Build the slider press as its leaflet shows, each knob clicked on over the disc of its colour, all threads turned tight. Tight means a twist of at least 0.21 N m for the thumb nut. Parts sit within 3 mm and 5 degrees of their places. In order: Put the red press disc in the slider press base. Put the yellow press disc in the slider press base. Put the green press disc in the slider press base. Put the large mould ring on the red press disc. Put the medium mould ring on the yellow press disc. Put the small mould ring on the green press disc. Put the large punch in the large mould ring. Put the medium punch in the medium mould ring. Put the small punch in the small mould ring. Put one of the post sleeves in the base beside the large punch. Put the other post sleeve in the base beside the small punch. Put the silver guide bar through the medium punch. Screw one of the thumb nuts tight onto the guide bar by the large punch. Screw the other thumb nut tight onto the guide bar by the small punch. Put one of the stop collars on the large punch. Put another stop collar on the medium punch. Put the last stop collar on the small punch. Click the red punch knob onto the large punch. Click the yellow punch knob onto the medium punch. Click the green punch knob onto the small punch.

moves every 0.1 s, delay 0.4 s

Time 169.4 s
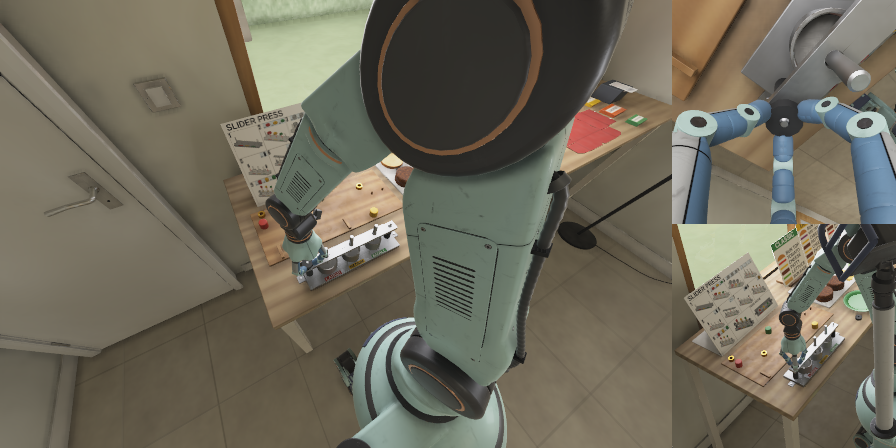C555 R480644318500600500558500418024t500480646i517511646m483509646e521512285 E470555

R501499499500551500500
R501499499500550500500
R501500499500550500500
R501499499500550500500
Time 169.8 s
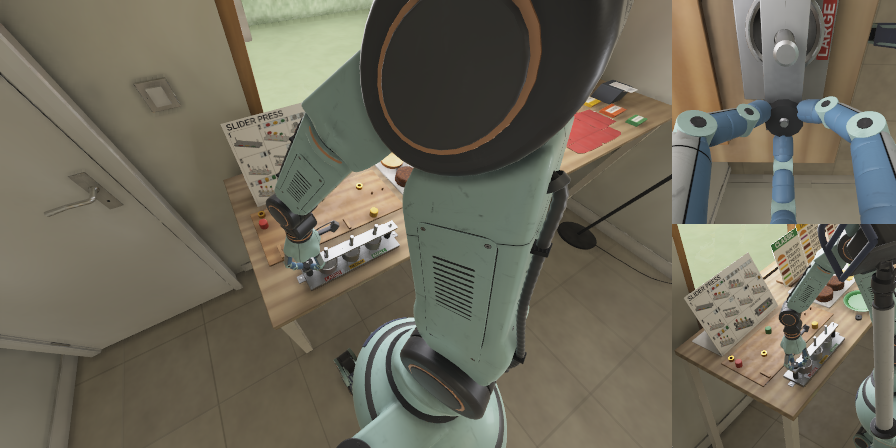C555 R481644318500600500498500400024t500480646i517510646m483509646e521512285 E470555

R501499499500551499500
R501500498500551499500
R500499498500550500500
R500499498500550500500
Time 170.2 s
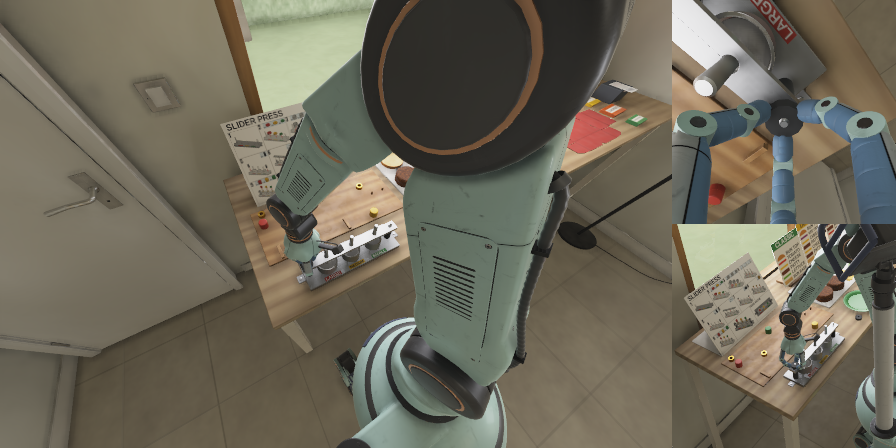C555 R480644318499600500423500436024t500480646i517510646m483509646e521512285 E470555

R500499498500551500500
R500499498500550500500m527487483
R500499498500551500500
R500499498500551500500
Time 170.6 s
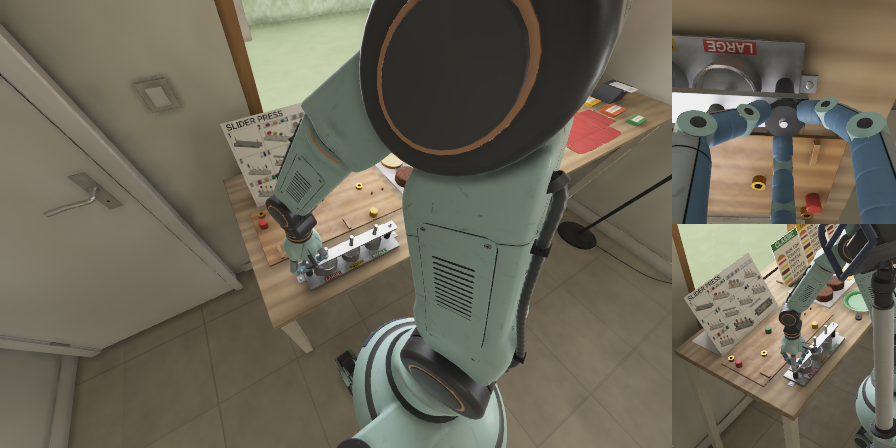C555 R480644318500600500400500509024t500480646i517510646m482509646e521512285 E470555

R500499498501550500500
R499499498501550500500
R499499499500550500500
R499499499500551501500
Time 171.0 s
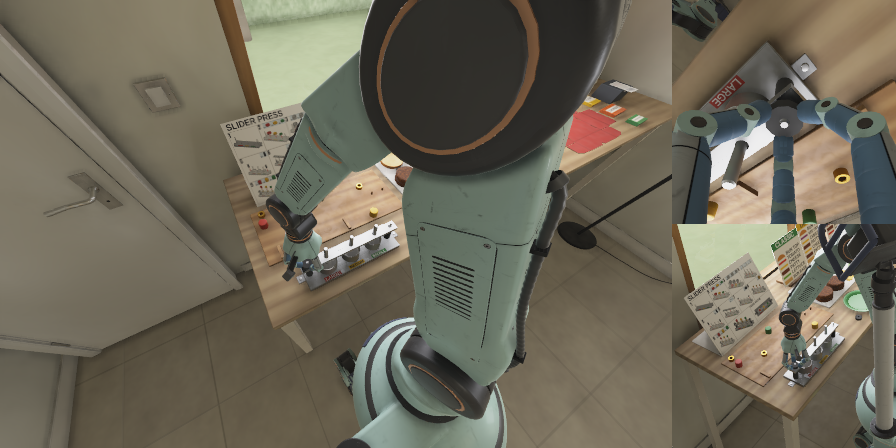C555 R481644318500600500435500576024t500480646i517510646m483510646e521512285 E470555

R498499499500551501500
R498499499500551500500i470486481m522483484
R498499500500551500500
R497499501501551500500i467489481m518480485
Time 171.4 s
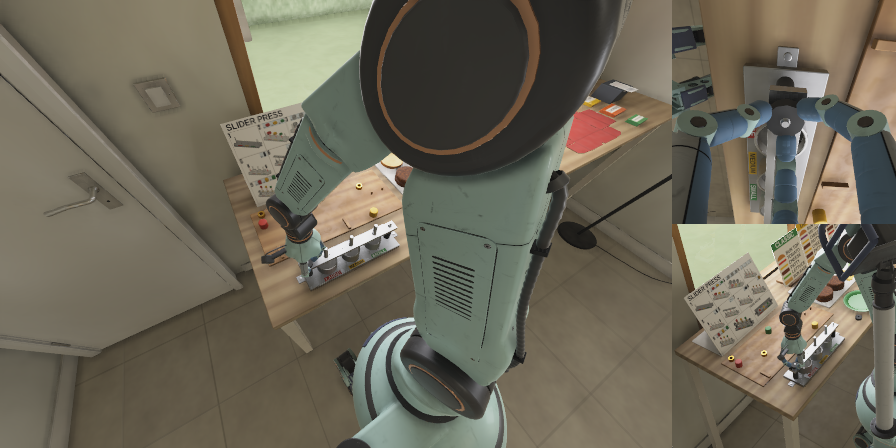C555 R481644318500600500496500600024t500480646i519509646m484511646e521512285 E470555

R498499501501548500500i466492481m517477485
R500499500500530500500i467497482m516473484
R501499499500511500500t501520489i468501483m514469483
Rt501520490i467503484m512467484
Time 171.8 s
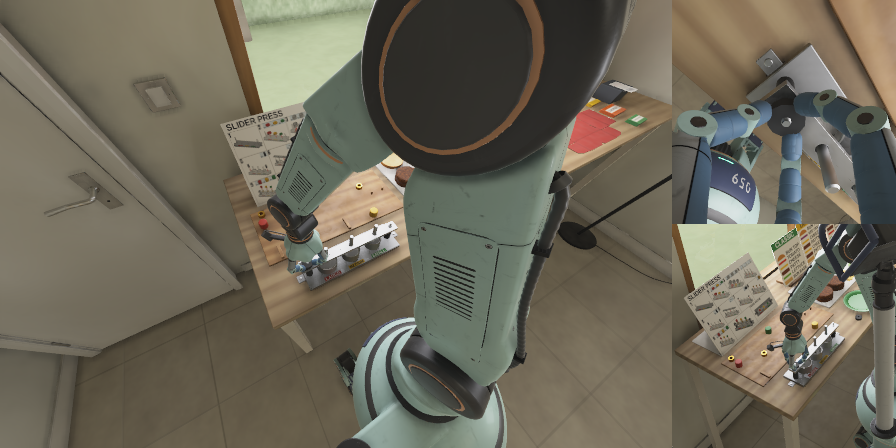C555 R481644318500600500573500568024t500481646i521503646m489516645e521512285 E470555

Rt501520489i466504483m512466483
R501498499500503500500t501522488i464504482m513464481
R501498499500518500500t501523487i463505480m514462479
R501499499500530500500t501523487i462505480m514462479
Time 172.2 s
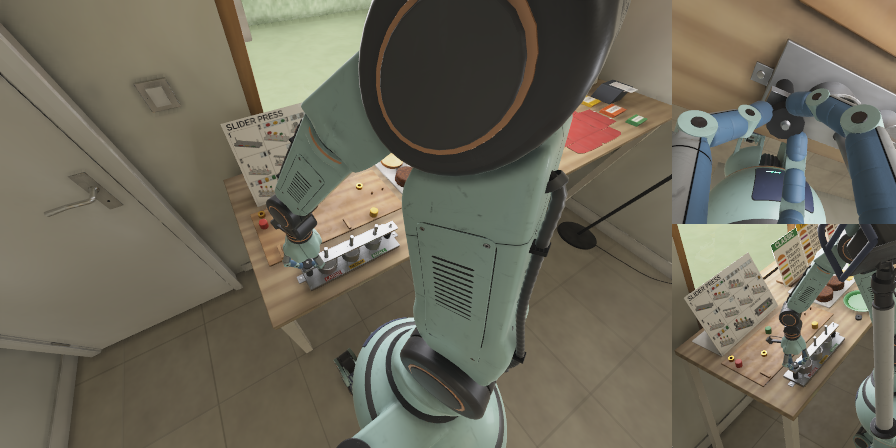C555 R480644318500600500592500538023t500481645i520499645m491519645e521512285 E470555

R501499498500522499500t501524487i462505480m515461478
R501499498500509499500t502523487i462507480
R501499499500503500500t502523487
Rt502523487
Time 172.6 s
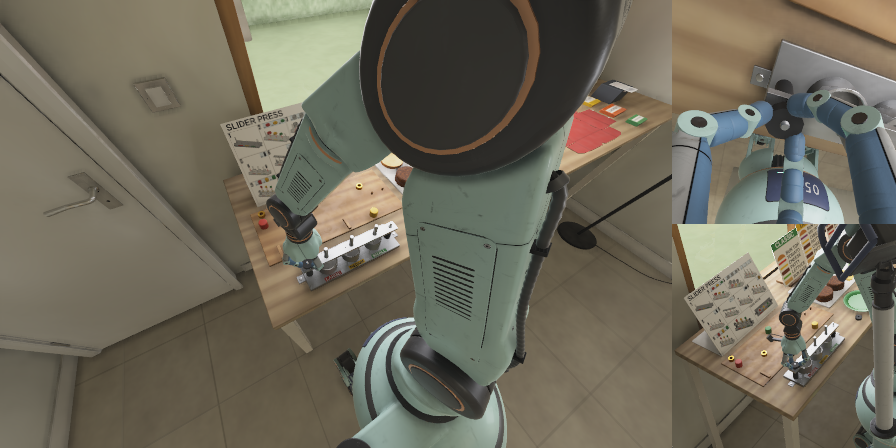C555 R480644318499600500598501522023t500481645i519501645m489517645e521512285 E470555

Rt501518491i469505486m518470482
Rt500506497i489501496m506492496
Rt500499500i501500500m499500500
Rt500497500i502502500m496501500
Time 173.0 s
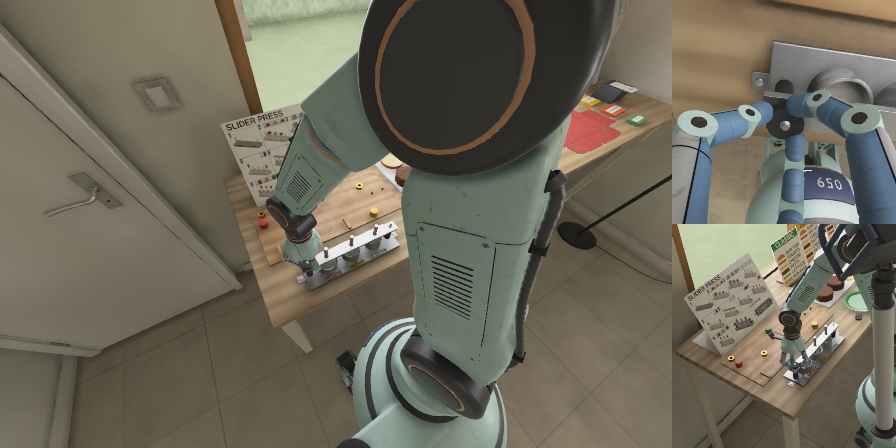C555 R480644318500600500600500509023t500481645i519500645m490518645e521512285 E470555

R501499499t500495500i503504500m494501500
Rt500491500i507509500m488500501
Ri505515501m488497502
Rt500496501i503514501m491496502
Ri499507501
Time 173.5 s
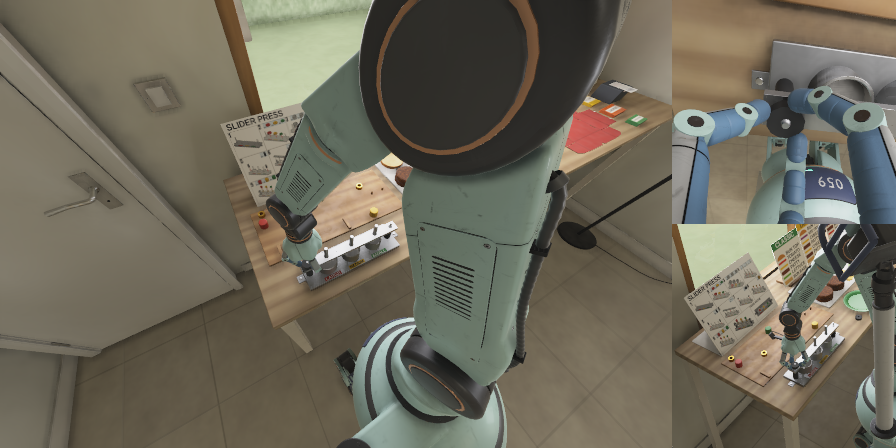C555 R480644318500600500600500508029t500478646i523500645m488520645e521512285 E470555

Rm498498500
hold
hold
R500498500
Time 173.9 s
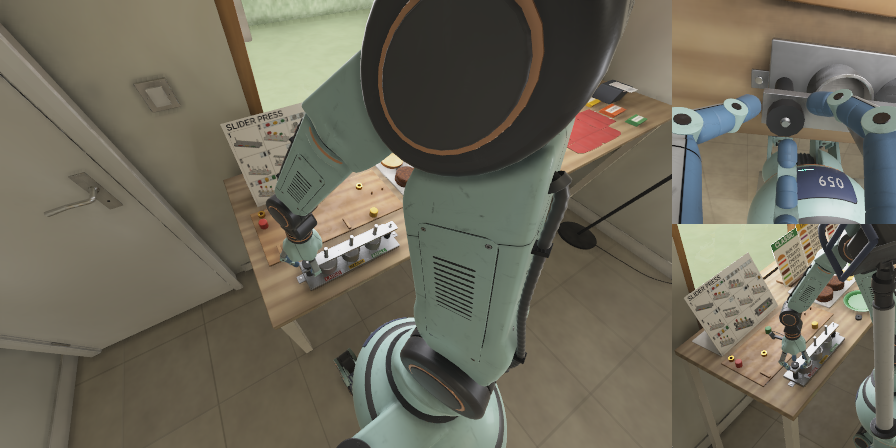C555 R481644318500600500600500508044t500470646i527515646m476517647e521512285 E470555

R500492500
R501484501
R504474502500497500500
R510468505500493500500
R522472510500484500500
R533480515500476500500
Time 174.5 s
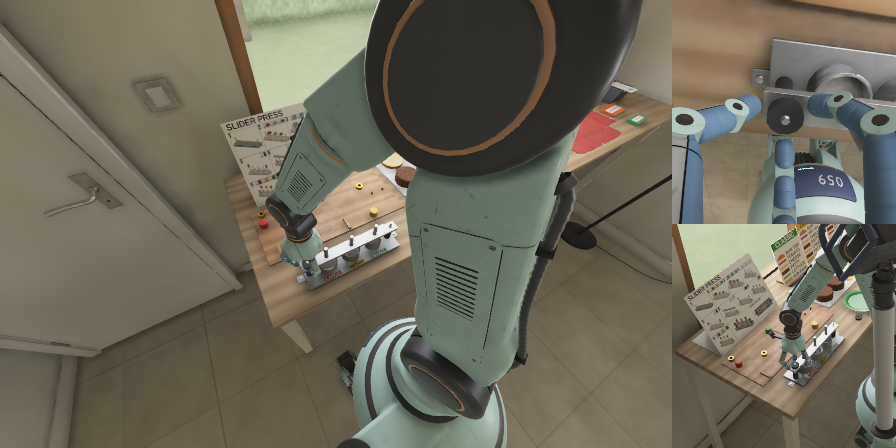C555 R481643317500600500600500508043t500471647i526515647m475515647e522512284 E470555

R540490518500471499500
R542498519500469499500
R542501519500469499500
R543501520500468499500
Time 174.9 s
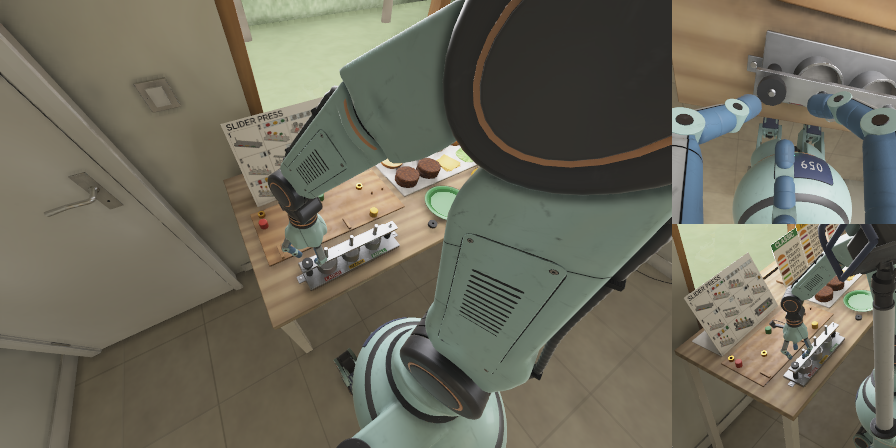C555 R486631320499600500598501521043t500471647i526515647m475515647e531508277 E470555

R543501519500469499500
R543501519500468499500
R542501520500469499500
R543501520500469499500
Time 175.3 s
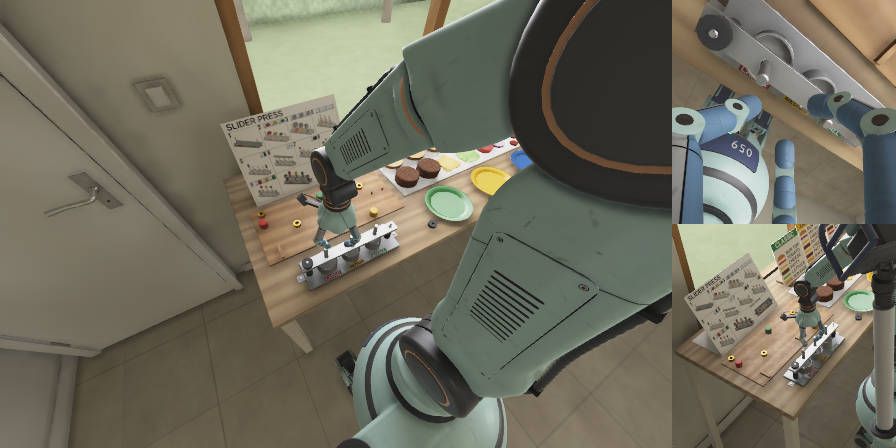C555 R501628327499600500582501557043t500471647i526515647m475515647e537507273 E470555

R543501519500469499500
R543501520500468500500
R543501520500468500500
R543502520500468499500
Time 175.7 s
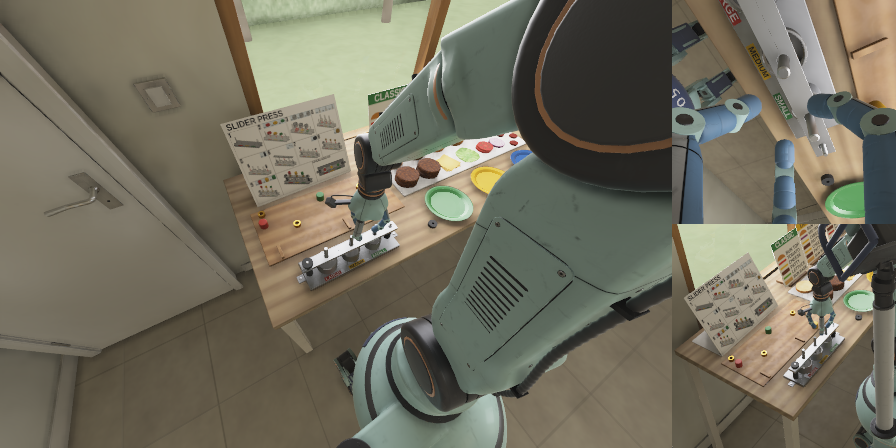C555 R523628337499600500541500591043t500471647i526515647m475515647e538507275 E470555

R542502520501469499500
R542501520501469499500
R543501520500468499500
R544502520500468499500
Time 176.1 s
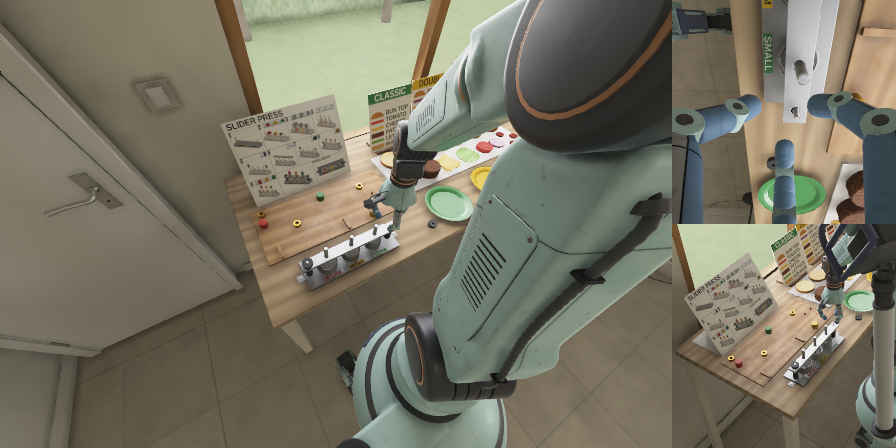C555 R541628345499600499495500600043t500471647i526515647m475515647e540508281 E470555

R543502520501469499500
R542502520500469499500
R541507519500470499500
R538514518500472500500
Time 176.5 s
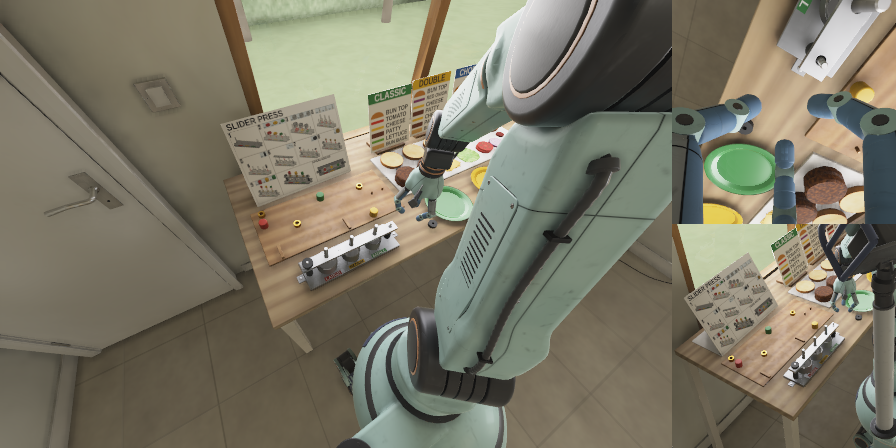C555 R560629354499600500449500586043t500471647i526515647m475515647e544510290 E470555

R529524513501478500500
R517532508501487499500
R507535504500494499500
R502534501
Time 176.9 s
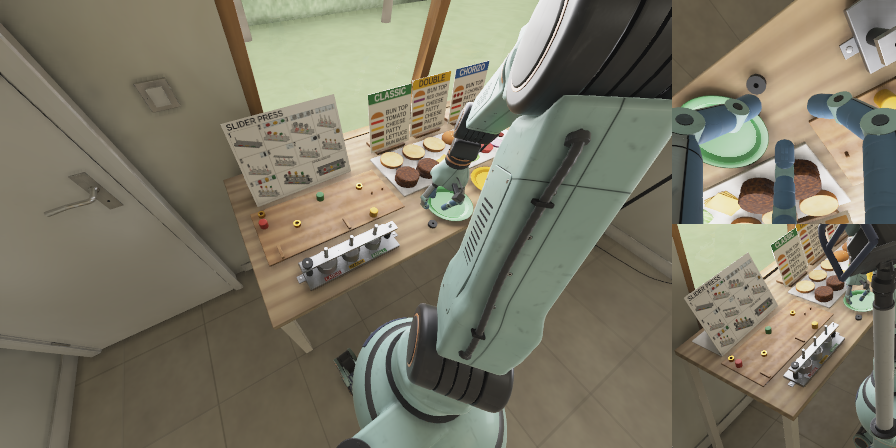C555 R579630362500600500416500554043t500471647i526515647m475515647e552515300 E470555

R500528500
R499520500
R499510500501500500500
hold
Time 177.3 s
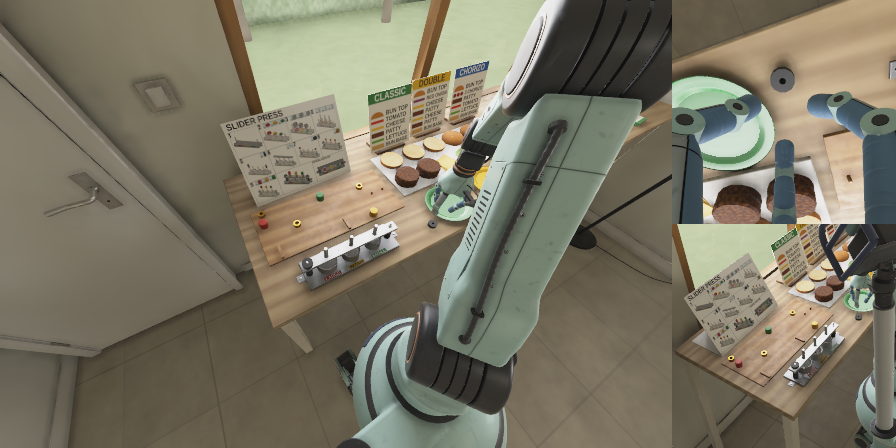C555 R588643366499600499406500534043t500471647i526515647m475515647e559522310 E470555

hold
hold
R501505499
R501512498
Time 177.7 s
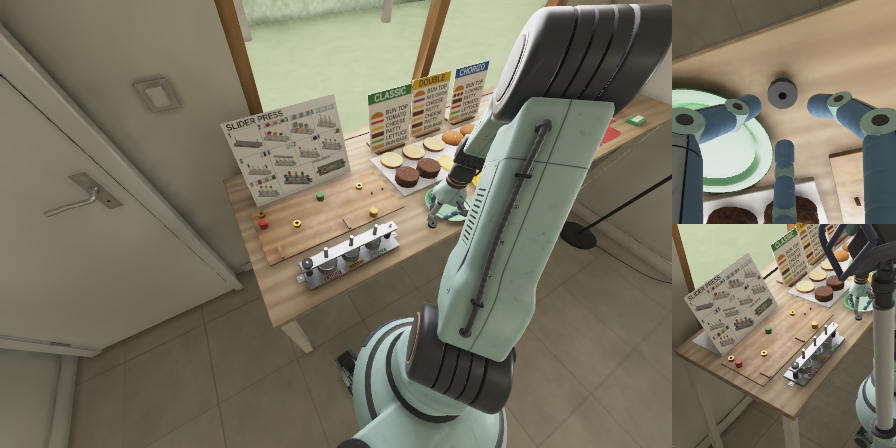C555 R588652366500600500406500533043t500471647i526515647m475515647e560525315 E470555

R500519498
R500523499
R500520499
R500513500
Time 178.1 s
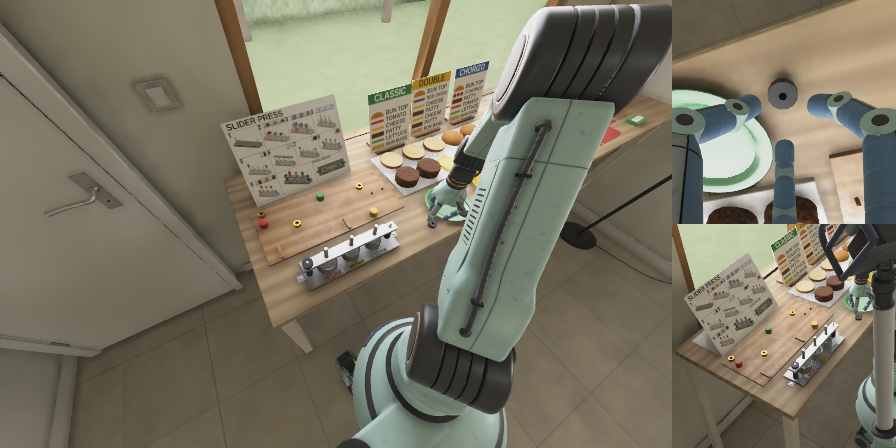C555 R588653366500600500406500533043t500471647i526515647m475515647e561526315 E470555

R500506500
hold
hold
Rt500505500i496498500m504497500
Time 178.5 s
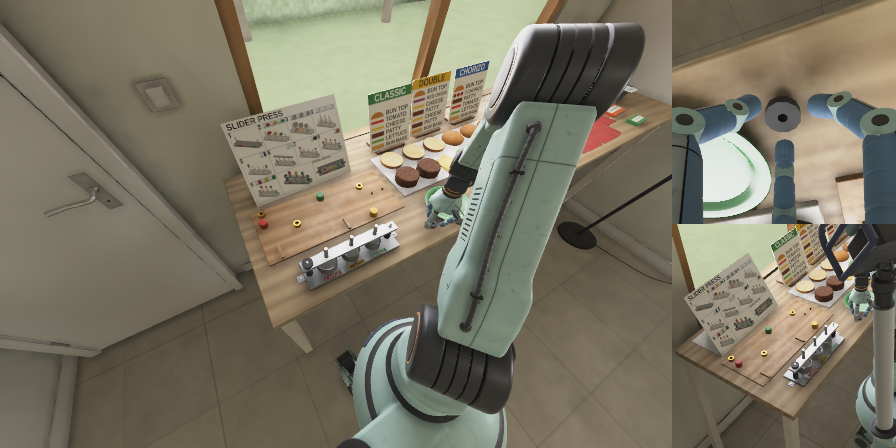C555 R588661365500600500406500533043t500471647i526515647m475515647e563530320 E470555

hold
Rt500505500i496498500m504497500
Rt500505500i496497500m504497500
Rt500505500i496497500m504497500
Rt500505500i496497500m504498500
